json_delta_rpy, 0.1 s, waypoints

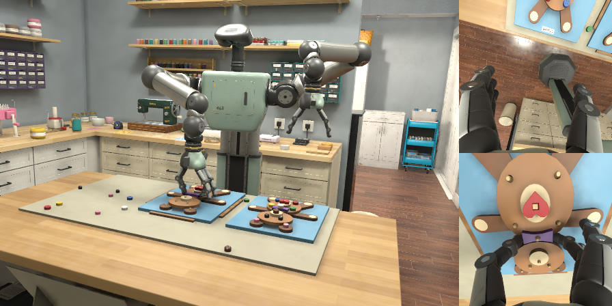R 594 -39 919, 2 0 -100, 17 99 1, 50, tips 0 -31 145, 23 78 145, 0 37 147, -23 78 145. L 373 351 1133, 0 0 -100, 0 -100 0, 126, tips 0 76 145, 23 -74 147, 0 -74 147, -23 -74 147. Base. Camera 1864 349 1324, -96 -20 -19, -21 98 4

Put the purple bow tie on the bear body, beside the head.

{"right": {"position": {"x": 0.0, "y": 0.0, "z": 6.0}, "grip": 0.42, "thumb": {"thumb_x": 0.0, "thumb_y": -3.5, "thumb_z": 0.0}, "index": {"index_x": 0.0, "index_y": -0.4, "index_z": 0.2}, "middle": {"middle_x": 0.0, "middle_y": 1.5, "middle_z": -0.5}, "ring": {"ring_x": 0.0, "ring_y": 0.5, "ring_z": -0.2}}, "left": {"position": {"x": -0.2, "y": -0.2, "z": 0.2}, "rotation": {"roll": 0.1, "pitch": -0.1, "yaw": 0.0}}, "base": {"forward": -0.5, "left": -0.3, "turn_left": -0.1}}
